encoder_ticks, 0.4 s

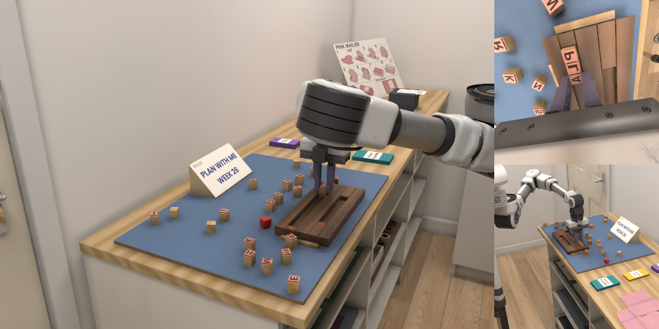R joints -53 107 89 131 77 80 15, 590 -85 51, 0 0 -100, -100 3 0, 19. Torso joints 584. Base. Camera 286 883 498, 44 -82 -36, -89 -46 -2
1445,3262,3058,3540,2921,2957,2215,19,584,0,0,2048

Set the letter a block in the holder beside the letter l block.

1445,3262,3058,3539,2921,2957,2215,31,584,0,0,2048
